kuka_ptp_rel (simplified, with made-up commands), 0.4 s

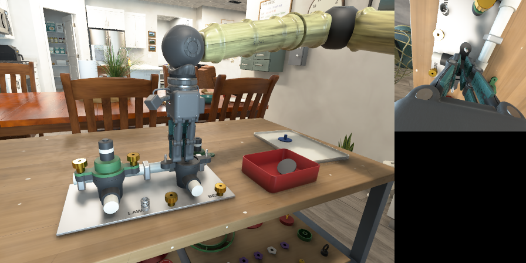R joints 101 11 79 100 99 80 8, 640 184 896, 0 0 -100, 98 -20 0, 11. Torso joints 567. Camera 221 424 1105, 79 -53 -31, -55 -83 4

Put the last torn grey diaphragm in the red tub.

PTP_REL {A1 0.98, A2 0.11, A3 0.68, A4 -0.05, A5 1.08, A6 0.75, A7 -0.21}
GRIP(8.8)
